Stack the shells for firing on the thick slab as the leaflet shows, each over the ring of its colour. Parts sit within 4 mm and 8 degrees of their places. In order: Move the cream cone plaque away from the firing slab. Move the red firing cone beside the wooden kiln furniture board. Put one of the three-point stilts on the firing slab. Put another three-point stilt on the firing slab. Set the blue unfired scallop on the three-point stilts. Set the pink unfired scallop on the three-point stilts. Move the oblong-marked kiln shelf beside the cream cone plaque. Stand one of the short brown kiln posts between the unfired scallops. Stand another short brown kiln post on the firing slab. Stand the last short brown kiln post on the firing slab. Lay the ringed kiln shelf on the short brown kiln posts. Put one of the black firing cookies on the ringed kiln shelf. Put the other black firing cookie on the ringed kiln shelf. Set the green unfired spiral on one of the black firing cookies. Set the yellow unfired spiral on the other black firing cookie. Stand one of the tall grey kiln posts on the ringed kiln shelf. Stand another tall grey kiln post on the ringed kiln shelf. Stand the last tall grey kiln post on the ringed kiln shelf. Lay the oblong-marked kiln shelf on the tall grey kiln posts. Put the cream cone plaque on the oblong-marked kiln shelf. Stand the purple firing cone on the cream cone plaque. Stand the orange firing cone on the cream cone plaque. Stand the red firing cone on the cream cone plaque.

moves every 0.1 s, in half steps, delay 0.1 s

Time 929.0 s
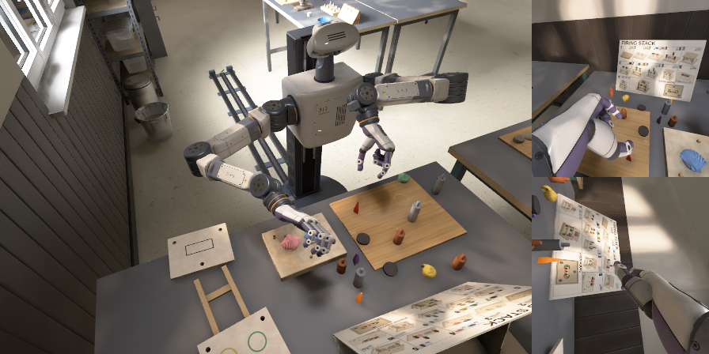C545 R516669347502546411586454478000t564596580i523581605m504584611r486579606l468568591e432672447 L569665416470585456420502560029t516484624i515423626m506457574r490460566l479461560e640637479

B499500566
B500500557
B500500549
B500500541
B500500531
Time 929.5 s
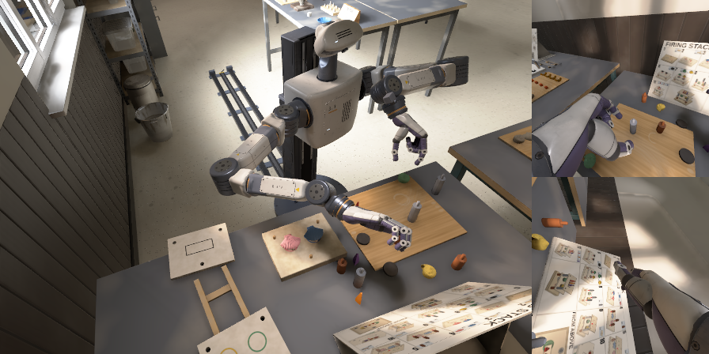C545 R561669347522545414589454498000t564596580i523581605m504584611r486579606l468568591e457672424 L597665426481584450408502540029t516484624i515423626m506457574r490460566l479461560e652637503

B500500521
B500500510
hold
hold
hold
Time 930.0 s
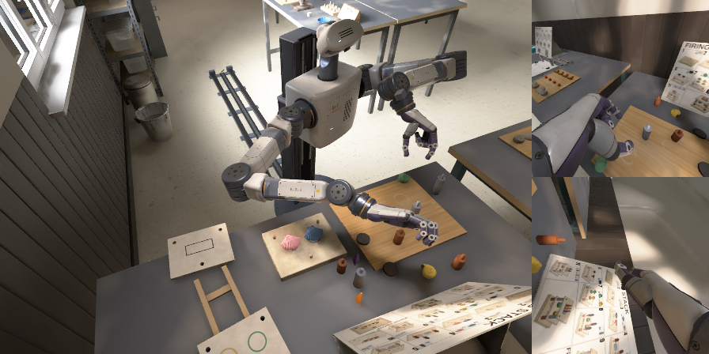C545 R575669349528545415589454505000t564596580i523581605m504584611r486579606l468568591e465672419 L604665430484585449406502533029t516484624i515423626m506457574r490460566l479461560e654637511

hold
R487506491504506500500
R468514480509512500500
R445522464514518502500
R429530454519524502500
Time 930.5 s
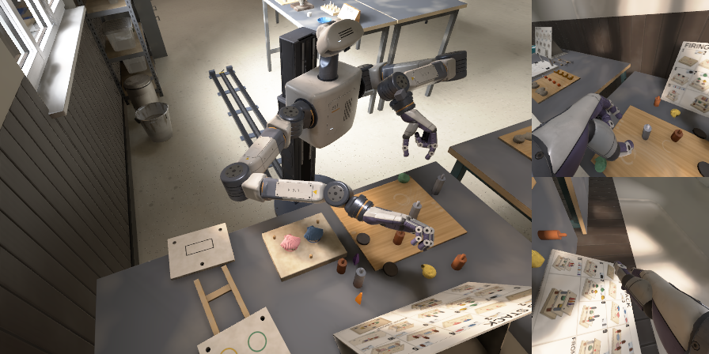C545 R570671346524549416589454498000t564596580i523581605m504584611r486579606l468568591e464672419 L604665430484585449406502533029t516484624i515423626m506457574r490460566l479461560e654637511

R420534447522528500500
R417536446521530499500
R414536444522530496500
R414534444522530494500
R414532444522530494500
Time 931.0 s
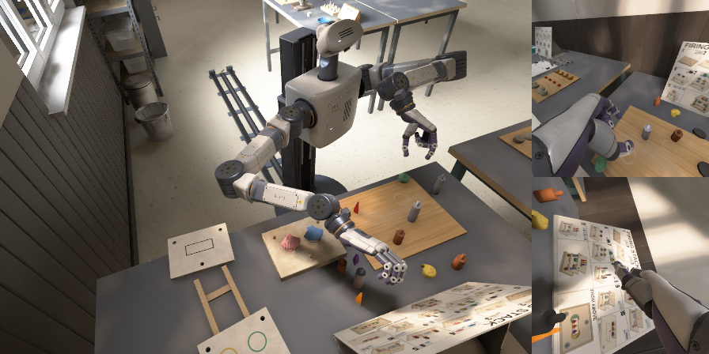C545 R549680333505564423584456468000t564596580i523581605m504584611r486579606l468568591e459672422 L604665430484585449406502533029t516484624i515423626m506457574r490460566l479461560e654637511

R414534444521530492500
R411534443522530490500
R409534443522530490500
R409532443519530489500
R408532442518530487500
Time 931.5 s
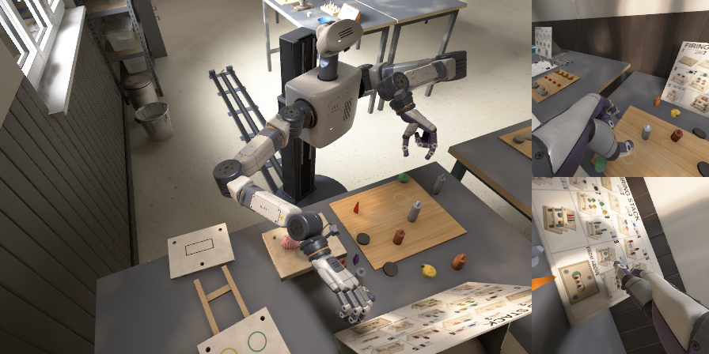C545 R526689319492578438568459440000t564596580i523581605m504584611r486579606l468568591e457673424 L604665430484585449406502533029t516484624i515423626m506457574r490460566l479461560e654637511

R411532443517530485500e507498492
R409530443515530484500e511496490
R408530442514530482500
R406530443514530482500
R410530445514530482500
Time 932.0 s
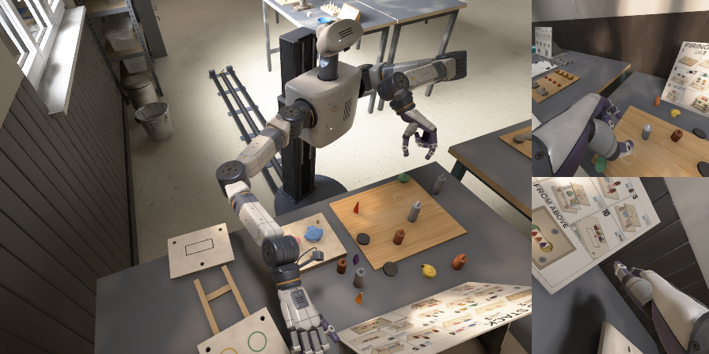C545 R502697305490587452544461419000t564596580i523581605m504584611r486579606l468568591e460673422 L604665430484585449406502533029t516484624i515423626m506457574r490460566l479461560e654637511

R416528449509530482500
R428528456508526483500
R442528466505520487500
R463534478
R478534486499504498500
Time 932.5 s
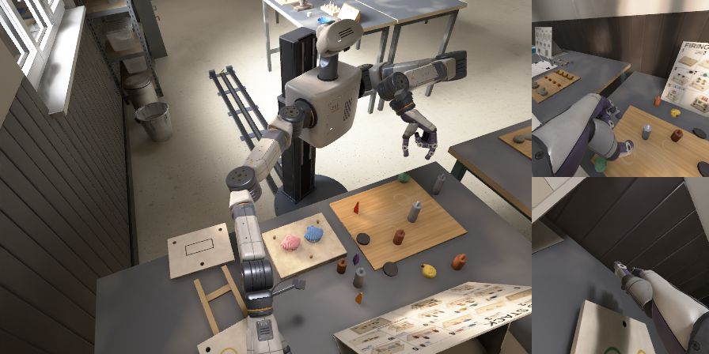C545 R484705295493592461520463409000t564596580i523581605m504584611r486579606l468568591e468675417 L604665430484585449406502533029t516484624i515423626m506457574r490460566l479461560e654637511

R488524494
hold
hold
hold
R503516501
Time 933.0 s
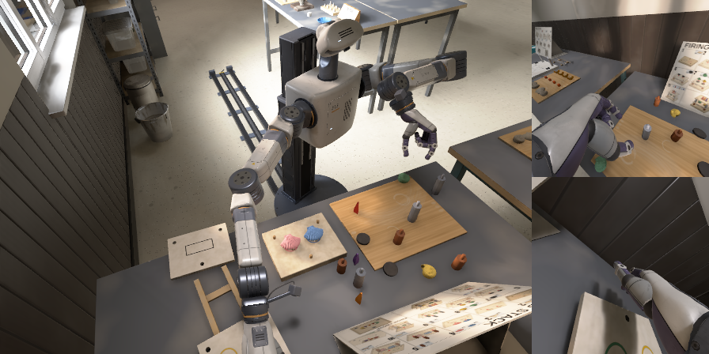C545 R482709294493592461519463409000t564596580i523581605m504584611r486579606l468568591e470676416 L604665430484585449406502533029t516484624i515423626m506457574r490460566l479461560e654637511

R503532501
R501542502
R497540504
R493528512
R486512522501498502500
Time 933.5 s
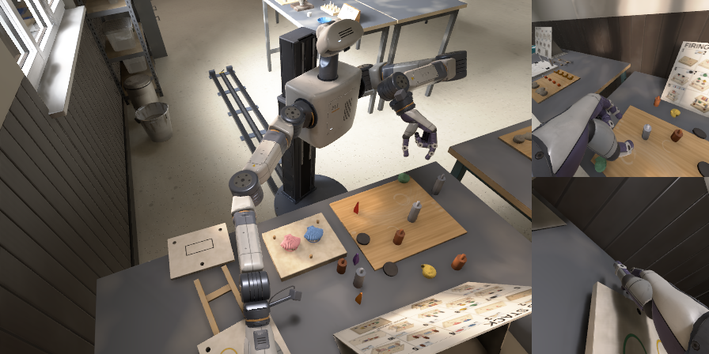C545 R482717295493592461519463409000t564596580i523581605m504584611r486579606l468568591e469679416 L604665430484585449406502533029t516484624i515423626m506457574r490460566l479461560e654637511

R481502525501496502500
R482500522500496500500
R487500515
Rr500497499
hold
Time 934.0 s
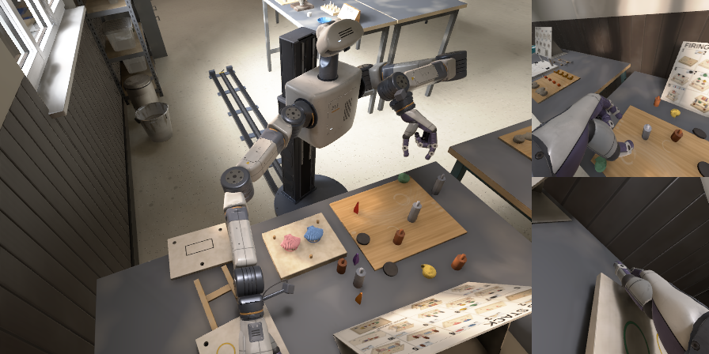C545 R479718299493592461522463410000t564596580i523581605m504584611r486580606l468568591e462678421 L604665430484585449406502533029t516484624i515423626m506457574r490460566l479461560e654637511

hold
R488498512500496500500r501496499
R476498525500494500500
R465498534500492500500
R465498539499492498500
R466500540500492500500r500497499
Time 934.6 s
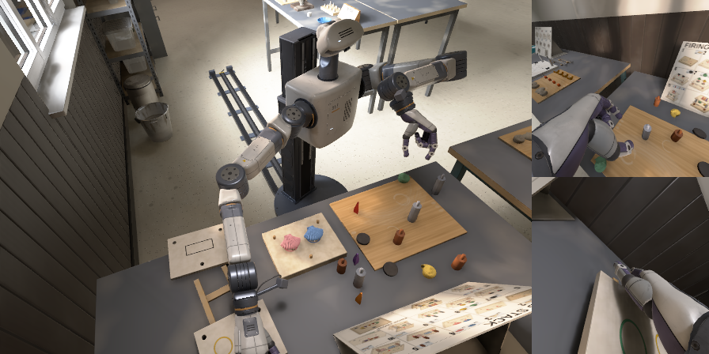C545 R475718303495592461525463411000t564596580i523581605m504584611r487579606l468568591e457677424 L604665430484585449406502533029t516484624i515423626m506457574r490460566l479461560e654637511

R470500543500494500500
R474500543
R475500545r499497499
R478498542
R481498535
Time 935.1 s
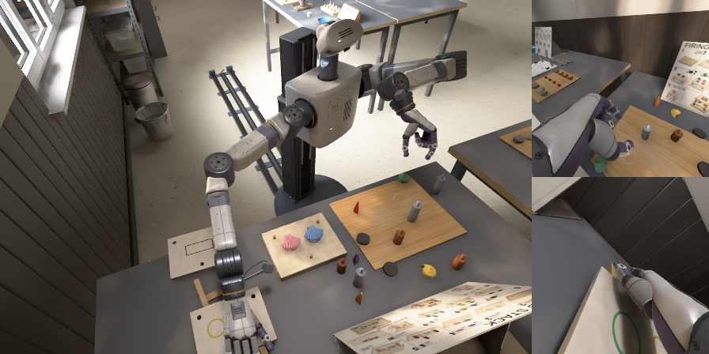C545 R468718314497592460529463412000t564596580i523581605m504584611r487578606l468568591e447671434 L604665430484585449406502533029t516484624i515423626m506457574r490460566l479461560e654637511

R491500522r500498499
hold
Rr500499499
hold
hold
R492498515
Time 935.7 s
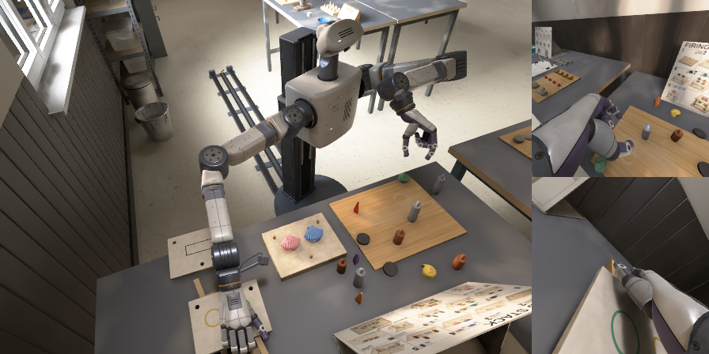C545 R466718318497592460529463412000t564596580i523581605m504584611r486578605l468568591e443668438 L604665430484585449406502533029t516484624i515423626m506457574r490460566l479461560e654637511

R484498527r501499500e480490523
R479498539e474486534
R478498542
R476500542
R476500542
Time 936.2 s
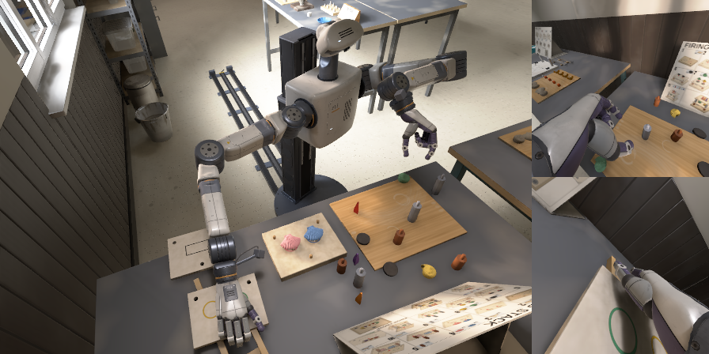C545 R462718325497592460529463412000t564596580i523581605m504584611r487579606l468568591e439665444 L604665430484585449406502533029t516484624i515423626m506457574r490460566l479461560e654637511

R479500539
R482498533
R494496512
R505490491
R510472484
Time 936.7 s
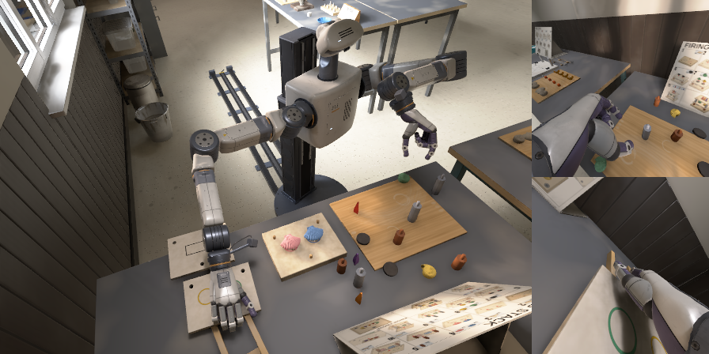C545 R458718333497592460529463412000t564596580i523581605m504584611r487578606l468568591e435661451 L604665430484585449406502533029t516484624i515423626m506457574r490460566l479461560e654637511

R505456491r499501500
R499452498
R500460500
R500478500
hold
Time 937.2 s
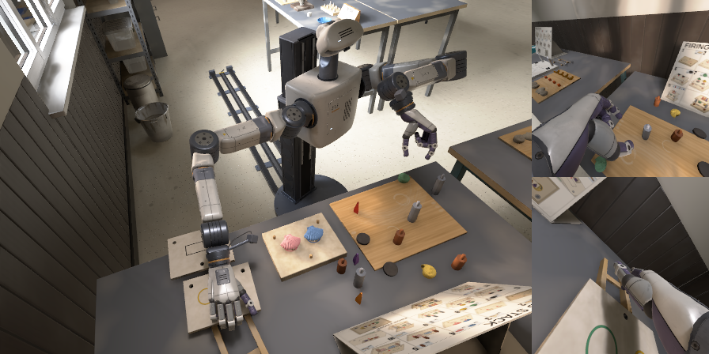C545 R459709331497592460529463412000t564596580i523581605m504584611r486578605l468568591e435661450 L604665430484585449406502533029t516484624i515423626m506457574r490460566l479461560e654637511

hold
hold
R500480500
R500460500
R500450500
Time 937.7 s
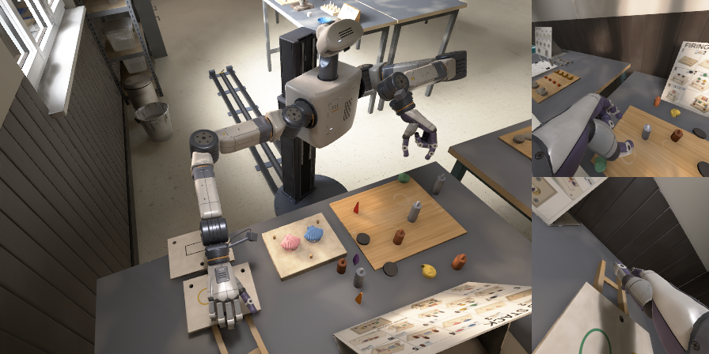C545 R459705331497592460529463412000t564596580i523581605m504584611r486578605l468568591e435661451 L604665430484585449406502533029t516484624i515423626m506457574r490460566l479461560e654637511

R500454500
R500470500
hold
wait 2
Rt502498502i500501502
Rt511480513i500506511m501503503r501496499l500499500
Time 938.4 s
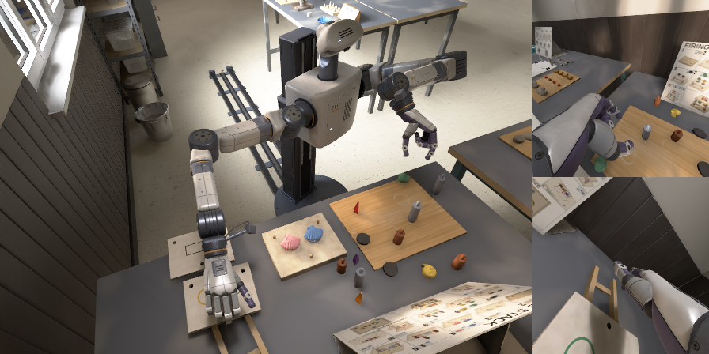C545 R459698331497592460529463412000t564596580i523581605m504584611r486578605l468568591e435661451 L604665430484585449406502533029t516484624i515423626m506457574r490460566l479461560e654637511

Rt507448533i500515519m501510509r501480491l501493497
Rt480420542i501525515m501517512r502467476l505479490
Rt443412532i501517508m501517510r503468466l508473476
Rm501510505r502481471l507477474
Rt463466499i500500501m501506502l507490479
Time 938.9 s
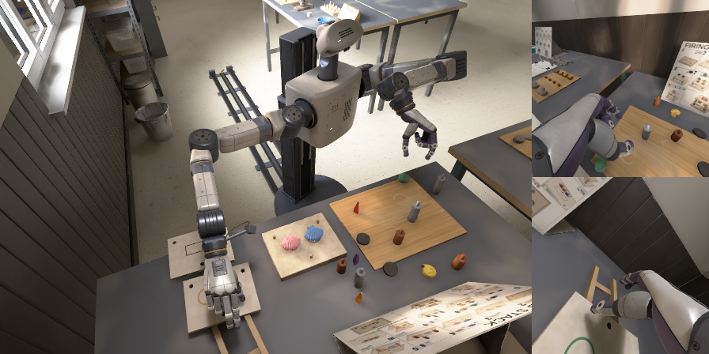C545 R459698331497592460529463412080t540509626i524606624m506603624r489544578l472544576e435661451 L604665430484585449406502533029t516484624i515423626m506457574r490460566l479461560e654637511

Rt486487497r501499493
Rl502500496
hold
hold
R519498507504504498500t500512501i500493500m500492500
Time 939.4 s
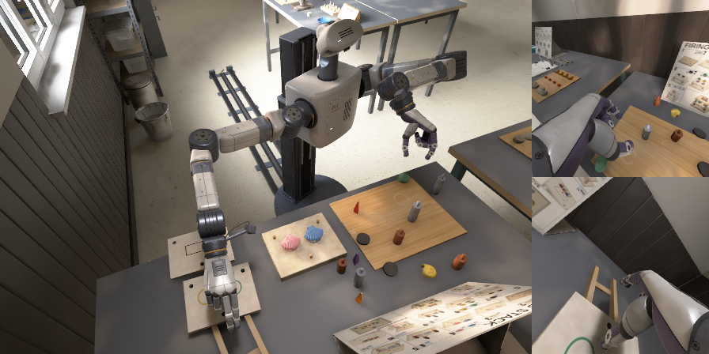C545 R459698331497592460529463412096t515488623i524604625m506606625r490541566l479539560e435661451 L604665430484585449406502533029t516484624i515423626m506457574r490460566l479461560e654637511

R543496515506506499500t500517501i500488500m500488500
R570492527511510499500t500515501i500488500m500488500
R590490535513514498500t500513500i500488500m500488500
R603488540514518498500t500514500i500487500m500488500e511514477
R606490541514518498500t500514500i500487500m500488500
